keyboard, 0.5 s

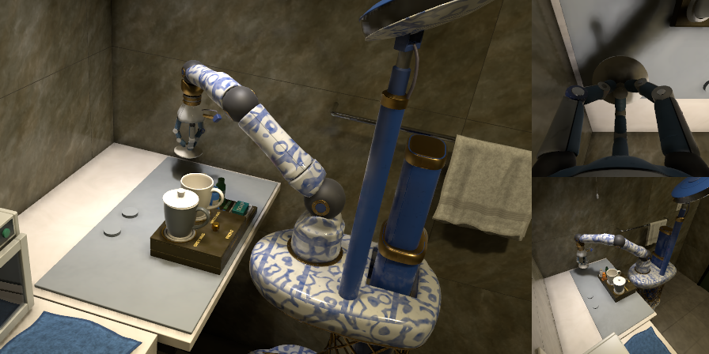R -161 838 1687, -1 100 0, -72 0 -70, 16, tips 0 -15 146, 14 8 146, -15 9 146. Base. Camera 1798, 6 48 87, 99 -11 0

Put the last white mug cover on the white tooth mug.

> d19 r48 s102 x14
